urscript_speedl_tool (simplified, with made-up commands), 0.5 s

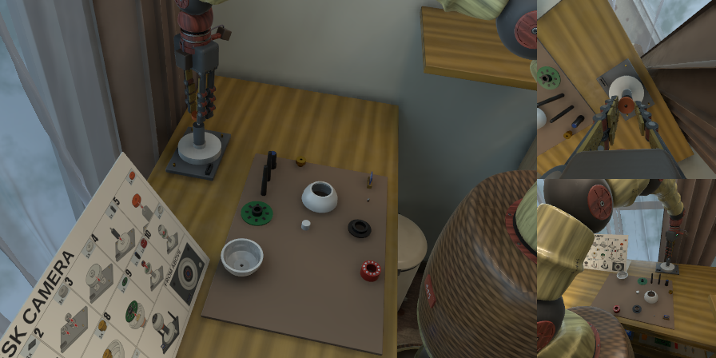R -122 684 940, -1 100 0, -76 -1 65, 31. Camera 829, 4 69 72, 100 -6 0

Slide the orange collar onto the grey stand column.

speedl(in_tool([0.001, 0.002, -0.008, 0.00, 0.00, 0.00]), a=5)
rq_move(216)
